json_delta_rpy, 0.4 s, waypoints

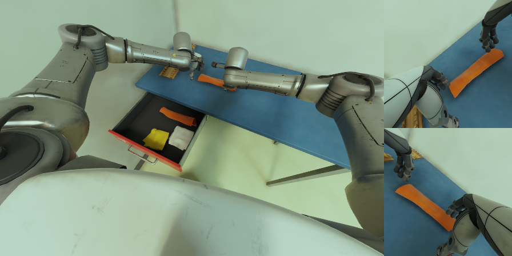R 740 -35 223, 1 0 -100, 99 -14 1, 76, tips 11 5 134, 25 97 136, 7 97 135, -11 97 131. L 775 152 223, -1 0 -100, -96 28 1, 76, tips 11 -5 134, 25 -97 135, 7 -97 135, -11 -97 131. Base. Head 14 60. Camera 123 17 728, 48 12 -87, 24 -97 0

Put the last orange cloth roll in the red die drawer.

{"right": {"position": {"x": 62.0, "y": -32.9, "z": -5.8}, "rotation": {"roll": 0.3, "pitch": 0.6, "yaw": -0.9}, "grip": 0.76, "thumb": {"thumb_x": 0.1, "thumb_y": -1.1, "thumb_z": -0.9}, "index": {"index_x": 0.0, "index_y": 2.0, "index_z": 0.0}, "middle": {"middle_x": 0.0, "middle_y": 2.0, "middle_z": 0.0}, "ring": {"ring_x": 0.0, "ring_y": 2.0, "ring_z": 0.0}}, "left": {"position": {"x": 61.5, "y": -35.8, "z": -5.3}, "rotation": {"roll": 0.4, "pitch": 0.6, "yaw": 0.6}, "grip": 0.76, "thumb": {"thumb_x": 0.1, "thumb_y": 1.4, "thumb_z": -0.3}, "index": {"index_x": 0.0, "index_y": -2.2, "index_z": 0.0}, "middle": {"middle_x": 0.0, "middle_y": -2.2, "middle_z": 0.0}, "ring": {"ring_x": 0.0, "ring_y": -2.2, "ring_z": 0.0}}, "base": {"forward": 0.1, "left": 0.0, "turn_left": 0.0}}
